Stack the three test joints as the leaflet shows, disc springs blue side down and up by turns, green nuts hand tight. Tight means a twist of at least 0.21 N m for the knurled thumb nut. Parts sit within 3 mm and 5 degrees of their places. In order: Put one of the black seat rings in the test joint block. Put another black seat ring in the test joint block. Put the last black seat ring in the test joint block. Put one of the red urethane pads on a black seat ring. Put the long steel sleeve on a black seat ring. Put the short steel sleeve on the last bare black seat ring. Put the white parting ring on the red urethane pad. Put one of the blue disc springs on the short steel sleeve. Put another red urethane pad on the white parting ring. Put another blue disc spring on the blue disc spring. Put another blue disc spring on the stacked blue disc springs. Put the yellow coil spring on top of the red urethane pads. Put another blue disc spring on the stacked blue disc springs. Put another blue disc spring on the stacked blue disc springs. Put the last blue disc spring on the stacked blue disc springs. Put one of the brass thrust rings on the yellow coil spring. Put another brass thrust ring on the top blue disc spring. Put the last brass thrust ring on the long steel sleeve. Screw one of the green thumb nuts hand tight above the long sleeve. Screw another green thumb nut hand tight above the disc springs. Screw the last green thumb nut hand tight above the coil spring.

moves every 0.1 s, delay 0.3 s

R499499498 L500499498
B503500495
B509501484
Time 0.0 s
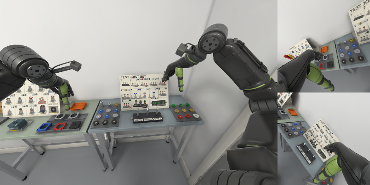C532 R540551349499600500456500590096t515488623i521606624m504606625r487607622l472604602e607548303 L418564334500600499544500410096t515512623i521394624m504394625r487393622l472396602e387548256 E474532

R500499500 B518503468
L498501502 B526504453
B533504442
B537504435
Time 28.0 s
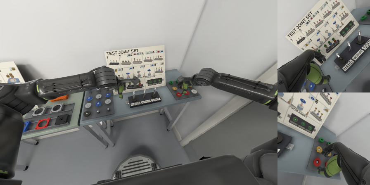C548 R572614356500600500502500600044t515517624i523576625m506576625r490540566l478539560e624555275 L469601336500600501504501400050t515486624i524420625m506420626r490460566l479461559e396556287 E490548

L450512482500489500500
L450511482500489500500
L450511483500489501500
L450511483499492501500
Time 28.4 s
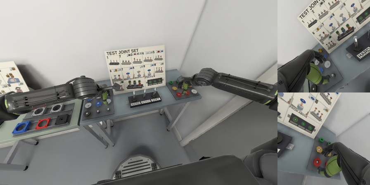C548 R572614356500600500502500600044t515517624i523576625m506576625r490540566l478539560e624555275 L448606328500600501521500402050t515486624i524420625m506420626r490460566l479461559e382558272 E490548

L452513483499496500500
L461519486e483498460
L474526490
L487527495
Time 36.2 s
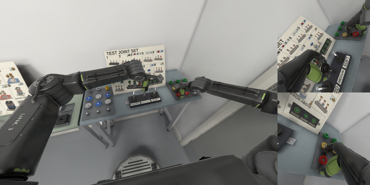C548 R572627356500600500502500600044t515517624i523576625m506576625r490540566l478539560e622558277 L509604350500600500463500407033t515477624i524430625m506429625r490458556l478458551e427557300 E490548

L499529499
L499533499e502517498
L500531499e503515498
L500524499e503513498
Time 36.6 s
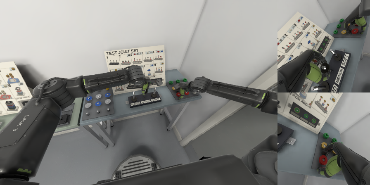C548 R572627356500600500502500600044t515517624i523576625m506576625r490540566l478539560e622558277 L508612350500600500463500407033t515477624i524430625m506429625r490458556l478458551e427562300 E490548

L500513499e502507499
L499504498
hold
hold
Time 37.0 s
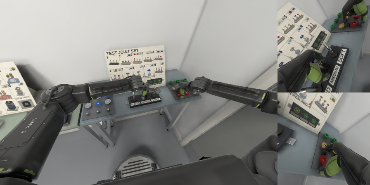C548 R572627356500600500502500600044t515517624i523576625m506576625r490540566l478539560e622558277 L509624350500600500463500407033t515477624i524430625m506429625r490458556l478458551e428568299 E490548

R499500499
R499501499
R499501499
Ri501500500
hold
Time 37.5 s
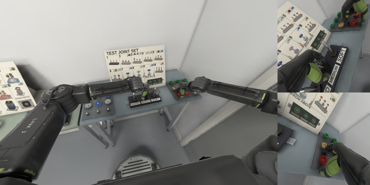C548 R572627356500600500502500600044t515517624i523576625m506576625r490540566l478539560e622558277 L508623350500600500463500407033t515477624i524430625m506429625r490458556l478458551e428567299 E490548

hold
R500496499t500506500i500496500m500496500 Lt500493499i500503500m500504499
R500493499 Lt500499500i500500501m500501500
R499493499i500496500m500496500 L499499499t500502500i500498500m500498500
Rt500505500i500496500m500496500 L499497499t500504500i500496500m500496500
Rt500504500i500496500m500496500 L499485499t500506500i500492499m500493500r500501502l500501501
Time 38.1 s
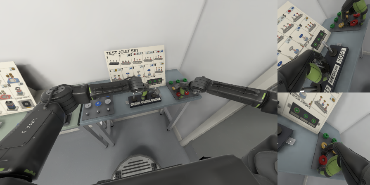C548 R572626356500600500502500600038t515521625i524573625m506573625r490540566l478539560e622558277 L508623350500600500463500407034t515478624i524430626m506428626r490458556l478458551e428567299 E490548

R500498499t500504500i500496500m500496500 L499471499i500494500m500495500r500501506l501503503
Rt500502500i500496500m500496500 L499459499m500498500r500500505l501502505
Ri500501500m501500500 L498453499500499500500r500501503
Rt500507498i500499499m500498499r500500499l501500499 L491454498500498500500r500500502l500500502e494474501
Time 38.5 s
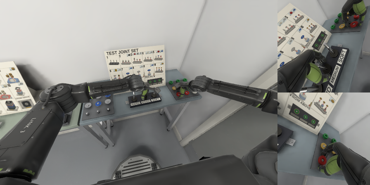C548 R572625356500600500502500600030t515524625i524569625m506569625r490540566l478539560e622557277 L509617350500600500463500407046t515483624i524423626m506422626r490459558l478460552e427565300 E490548

Rt501513497i499496499m500496499r500500497l501500497 L481461498500496500500r500500502l500500502e488475499
Rt501515496i499493499m500494498 L465477498500492500500r500500502
R499497499m500494498r500500497 L452494497500489500500r500500502l500500502
R499488500i499492499m500493498r500500497l501500498 L446501497500488500500r500500502l500500502
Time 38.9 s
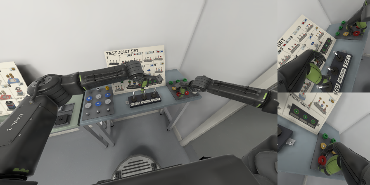C548 R572625356500600500502500600028t515526624i524569625m506569625r490540565l479539559e622558277 L505599350500600500467501406047t515484624i524422626m506422626r490459562l479461556e424554300 E490548

R499478500i499492498l501500498 L445504497499489500500
R499466499500499500500r500500497l501500498 L446505497499489500500r500500502l500500502e465500482
R496458498500496500500r500500497l500500498e503488496 L447506497500488501500
R484458498500491500500 L447507497500488501500r500501501
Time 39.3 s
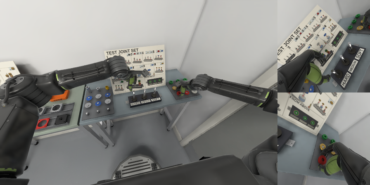C548 R572620356500600500502500600027t515527624i524569626m506568625r490540561l479539556e623556276 L483598349500600500483500402047t515484624i524422626m506422626r490459565l478461559e408554294 E490548

R470464498500488500500r500501498l500500498 L447509498500488500500
R458476497499486500500 L446509502500488500500
R451483497500485500500 L446507507500488500500
R449488497500485500500r499501499l500501499 L448505511500488500500
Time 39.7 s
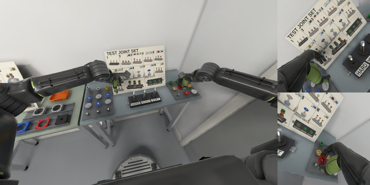C548 R566604356500600500490500600026t515527624i524568625m506568625r490540558l479539553e622553277 L460602349500600500501500400047t515484624i524422626m506422626r490460566l478461560e394555285 E490548

R449489496500485500500e481496528 L449504514500488500500
R449490496500485501500e479495529 L449503516500488501500
R451491496500487501500r500501499l500501499e477496527 L449503517500489501500
R461501497500492500500 L449503517500492500500
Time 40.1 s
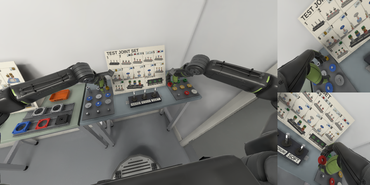C548 R545599355501600500469500595026t515527624i524568625m506568625r490541557l479540552e616552288 L438605353500600500519500402047t515484624i524422626m506422626r490460566l478461560e386557277 E490548

R473509498 L451503517501494500500
R487511498 L459512514
R496507498 L471520510e499507498
L485525505500500500500e501508500
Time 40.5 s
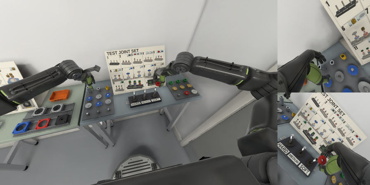C548 R528599354501600500456500590026t515527624i524568625m506568625r490542556l478541551e608552298 L416607361500600500531500405047t515484624i524422626m506422626r490460566l478461560e383558272 E490548

L495524501e502509501
L500517499
L501508499
L501502499
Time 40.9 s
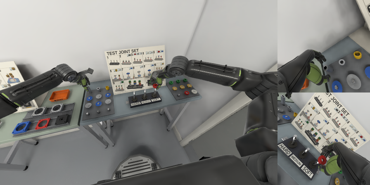C548 R527601354500600500457500590026t515527624i524568625m506568625r490542556l478541551e607553298 L408617364500600500532500405047t515484624i524422626m506422626r490460566l478461560e382561272 E490548

hold
hold
hold
hold
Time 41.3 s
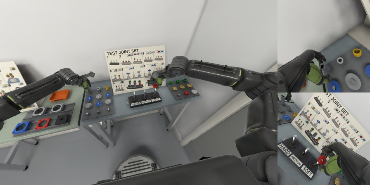C548 R527601354500600500457500590026t515527624i524568625m506568625r490542556l478541551e607553298 L408619364500600500532500405047t515484624i524422626m506422626r490460566l478461560e382562272 E490548

R501500500 L501499499
hold
R501499499
hold
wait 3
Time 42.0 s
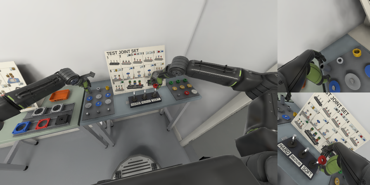C548 R527601354500600500457500590026t515527624i524568625m506568625r490542556l478541551e607553298 L408619364500600500532500405047t515484624i524422626m506422626r490460566l478461560e382562272 E490548

hold
R500501498
R501502498
R501503498
R501502499
R500503499
R500506499
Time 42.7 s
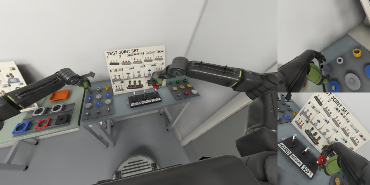C548 R528602354500600500457500590026t515527624i524568625m506568625r490542556l478541551e608554298 L408619364500600500532500405047t515484624i524422626m506422626r490460566l478461560e382562272 E490548

R500512498
R500519499
R500527499
R500532499
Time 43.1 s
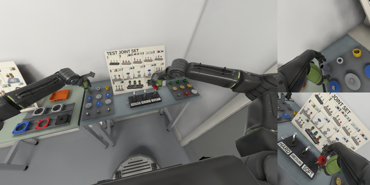C548 R528606354500600500457500590026t515527624i524568625m506568625r490542556l478541551e608555298 L408619364500600500532500405047t515484624i524422626m506422626r490460566l478461560e382562272 E490548

R500529499e498510501
R501523499e498507501
R500512499
hold
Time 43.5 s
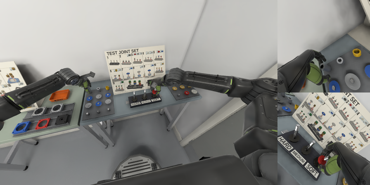C548 R527618354500600500457500590026t515527624i524568625m506568625r490542556l478541551e607560298 L408619364500600500532500405047t515484624i524422626m506422626r490460566l478461560e382562272 E490548

R500500498
hold
Rt501510498i499495499m500495498r500501499 Lt500495500i500506500m500506500
Rt500503500i500498500m500498500r500501500
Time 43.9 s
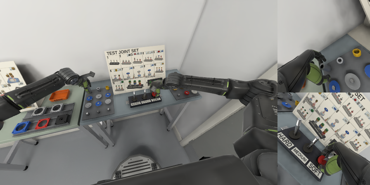C548 R528621354500600500457500590026t515526624i524568625m506567625r490542556l478541551e607561298 L408619364500600500532500405047t515484624i524422626m506422626r490460566l478461560e382562272 E490548

Rt500499500i500501500m500501500r500499500 Lt500495500i500507500m500506500
Rt500497500i500503500m500503500r500499500 Lt500496500i500507500m500506500
Rt500496500i500505500m500506500 Lt500496500i500507500m500506500
Rt500489500i500511500m500512501r500499504l500500503 Lt500496500i500507500m500506500
Rt500491500i500508500m500514501l500499503 Lt500495500i500507500m500506500
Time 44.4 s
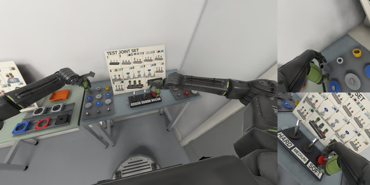C548 R528621354500600500457500590029t515524625i524569625m506568625r490542556l478541551e607561298 L408619364500600500532500405036t515480624i524429626m506428626r490460566l478461560e382562272 E490548

Rm500508501r500499507l501498506 Lt500495500i500507500m500503500
Rm500501500 Lt500495500i500507499m500500499
Rr500500504l500500503 Lt500495500i500502499
Rr500500502l500500502 Lt500495500
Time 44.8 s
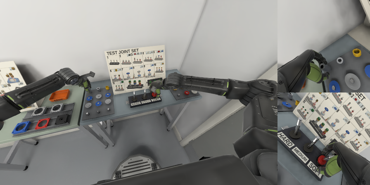C548 R528622354500600500457500590049t515515625i524579625m506581625r490541560l478541554e607561298 L408619364500600500532500405023t515475625i524437626m506435626r490460566l478461560e382562272 E490548

Rr500500502l500500502 Lt500497499i499504499m500502500
Lt501495498i499507498m500504499r500499498l501500498
Lt501495498i499508498m500505499r500500497
R500497499 L500497499t501492498l501500497
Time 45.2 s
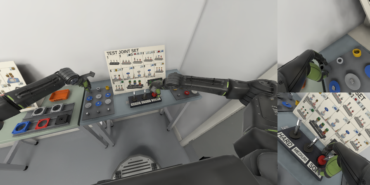C548 R528622354500600500457500590050t515514624i524579625m506580625r490540565l478539558e607561298 L408619364500600500532500405018t515470625i524439626m506435625r490460566l478461560e382562272 E490548

R500486499 L500488499t501490498r500500497
R500472499 L501476499i498506498r500500497l501500497
R500460499 L502462498t501489497i498507498m500504498
R502455499 L506455497m500505498r500500497l500500498e500480503
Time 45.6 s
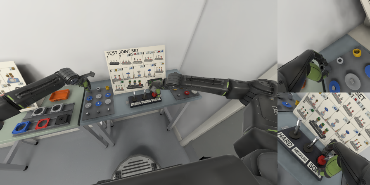C548 R528621353500600500457500590050t515514624i524579625m506580625r490540566l478539559e607560298 L408619364500600500532500405016t515471624i525442625m506437625r491460563l479461557e382562272 E490548

R509456501500504500500 L521460495500503500500t502488497i498508498l500500498
R519464503500509500500 L537471491500507500500t502487496i498508497m500506498r499500497l500500498
R534482504500511500500e515491485 L548482489500511501500r499499497l500499498
R546497505500512500500e521496478 L552489488500514501500l500499498
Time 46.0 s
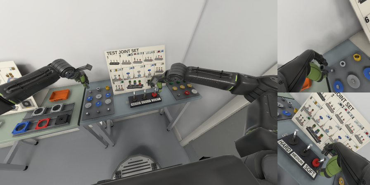C548 R528604354500600500457500590050t515514624i524579625m506580625r490540566l478539559e609554297 L410603364500600500532500405016t514470624i524441626m506437625r491460560l479461555e382555272 E490548

R552504506500513500500e521500475 L553492487500515500500
R552505506500513500500 L553493487499515500500
R551505506500513500500 L551493487500515500500r500498499l500499499
R551504507500513500500 L552493487500516499500e515497515
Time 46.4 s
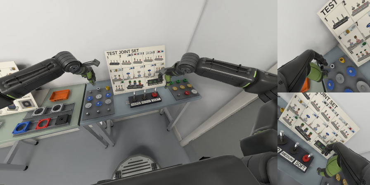C548 R544598356500600500473500596050t515514624i524579625m506580625r490540566l478539559e616552288 L431597359500600500514501401016t515470624i524442625m506437625r490459557l479460552e385553276 E490548

R551504507500513499500 L551493487500516499500e517496516
R551504506500513499500 L551493487500516500500e520496517
R551504506500513500500 L552494487500515500500e522498518
R551503506500513500500 L552493487500515499500e525498518
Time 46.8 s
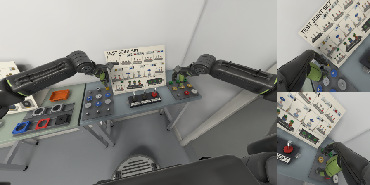C548 R566600359500600500493500600050t515514624i524579625m506580625r490540566l478539559e622552278 L453594354500600500491500400016t515470624i524442625m506437625r490458556l478459551e392552283 E490548

R550504506500512499500 L551493487500512499500e527496518
R548506505500510499500 L548495488500509500500
R537513504501506500500 L538504490
R525522502 L525513493500501499500
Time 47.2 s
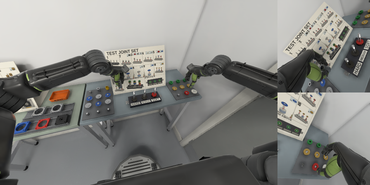C548 R589603362500600500512500599050t515514624i524579625m506580625r490540566l478539559e625552271 L476592349500600500469500405016t515470624i524442625m506437625r490457556l478459551e402550291 E490548

R512523501 L512513496
R503519500500500499500 L503507498
R498511499 L499502499
hold
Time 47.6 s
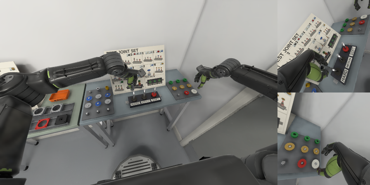C548 R603610364499600500520500598050t515514624i524579625m506580625r490540566l478539559e626553268 L491595345500600500464500407016t515470624i524442625m506437625r490457556l478459551e410552295 E490548

hold
R500498498
hold
hold
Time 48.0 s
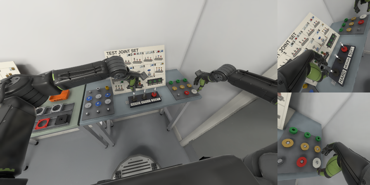C548 R603615364500600500520500598050t515514624i524579625m506580625r490540566l478539559e626554269 L491596345500600500464500407016t515470624i524442625m506437625r490457556l478459551e410553295 E490548

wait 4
L498499498
hold
hold
L499498499t503487497m500507497
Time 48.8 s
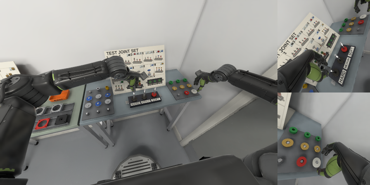C548 R603615364500600500520500598050t515514624i524579625m506580625r490540566l478539559e626554269 L491596345500600500464500407016t515470624i524442625m506437625r490457556l478459551e410553295 E490548

hold
hold
hold
hold
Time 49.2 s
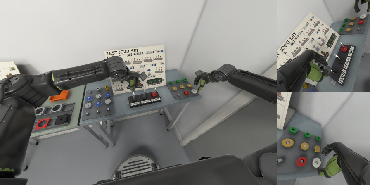C548 R603615364500600500520500598050t515514624i524579625m506580625r490540566l478539559e626554269 L491596345500600500464500407016t515470624i524442625m506437625r490457556l478459551e410553295 E490548

hold
L500498500
hold
L500499500
L499501499
L499503499
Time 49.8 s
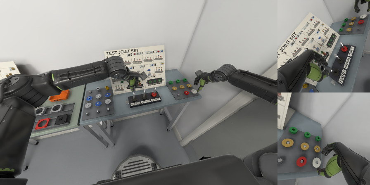C548 R603615364500600500520500598050t515514624i524579625m506580625r490540566l478539559e626554269 L491596346500600500464500407016t516470625i524442625m506438625r490457556l478459551e410553295 E490548

L499505499
L499511499
L499519498
L499527498
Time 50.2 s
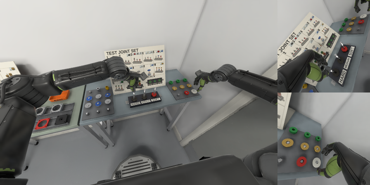C548 R603615364500600500520500598050t515514624i524579625m506580625r490540566l478539559e626554269 L491597346500600500464500407016t516470625i524442625m506438625r490457556l478459551e410554295 E490548

L500531499t501486496i499507498m500506498e501515499
L499529499
L499523498
L499513498
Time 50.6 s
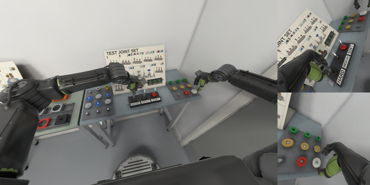C548 R603615364500600500520500598050t515514624i524579625m506580625r490540566l478539559e626554269 L491607346500600500464500407015t516470624i524441626m506437625r490457556l478459551e410560295 E490548

hold
hold
hold
L499499499t501494498i499504498m500504498
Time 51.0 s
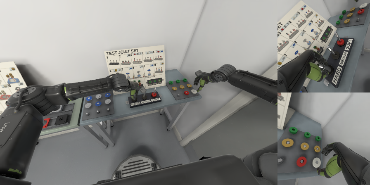C548 R603615364500600500520500598050t515514624i524579625m506580625r490540566l478539559e626554269 L491616346500600500464500407015t515469624i525441626m506437625r490457556l478459551e411564294 E490548

Lt501500500i500501500m500501500
Lt500502500i500498500m500498500
L500496499t500504500i500496500m500496500
L500483499t500509500i501487499m500490499r500501502l500501501
L499469499t500508500i499488499m500492500r500503503l501503503
L494459499t500504500i499492500m500496500r500502506l501502505
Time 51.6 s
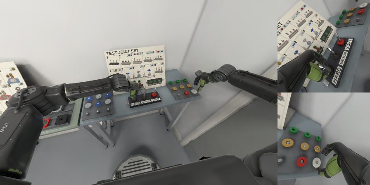C548 R603615364500600500520500598050t515514624i524579625m506580625r490540566l478539559e626554269 L491616346500600500464500407019t516471624i525439626m506435626r490457556l478459551e411564294 E490548

L488457499500499500500i499499500m500501500r500501504e491473498
L471473500500495500500r500500503e483483492
L454494502500490500500r500500502l500500502e472497484
L445506503500487500500r500500502e468502480
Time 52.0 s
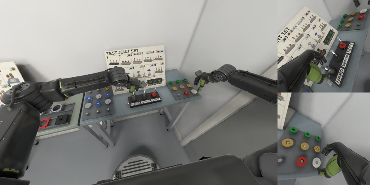C548 R603615364500600500520500598050t515514624i524579625m506580625r490540566l478539559e626554269 L490602346500600500464500407036t515478624i524427625m506427625r490460560l479461555e408555294 E490548

L443509503500486500500r500500502l500500502
L445508504500486500500r500500502
L446507508500486500500r500500502l501500502
L448508514499487500500r500500502
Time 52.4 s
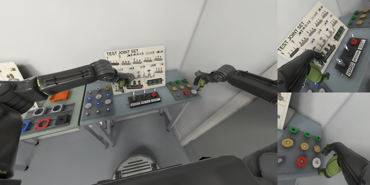C548 R603614364500600500519500598050t515514624i524579625m506580625r490540566l478539559e626554269 L471600347500600500479500402034t515478624i524429625m506429625r490460563l478461557e395554286 E490548

L449507520499487500500l500500501e488500488
L451506526500487501500
L453506529501486501500
L457509528501486500500
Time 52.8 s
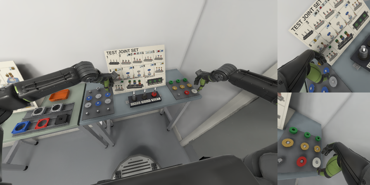C548 R604614364500600500520500598050t515514624i524579625m506580625r490540566l478539559e626554269 L448603352501600500499500400034t515478624i524429625m506429625r490460566l479461559e387556279 E490548

L461512526500487500500
L474520517500492500500
L488527507
L496530501e503511501
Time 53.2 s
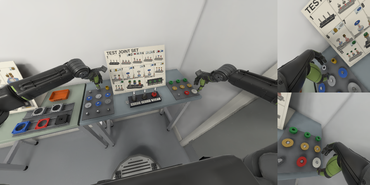C548 R604614364500600500520500598050t515514624i524579625m506580625r490540566l478539559e626554269 L428607364500600500519500402034t515478624i524429625m506429625r490460566l478461559e387558279 E490548

L499526499
L500517499
L500510499
hold
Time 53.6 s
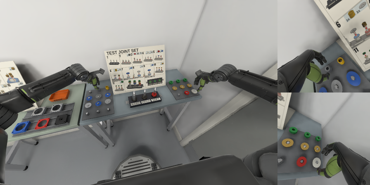C548 R604615364500600500520500598050t515514624i524579625m506580625r490540566l478539559e626554269 L423619368500600500524499403034t515478624i524429625m506429625r490460566l478461559e389563279 E490548

hold
hold
hold
hold
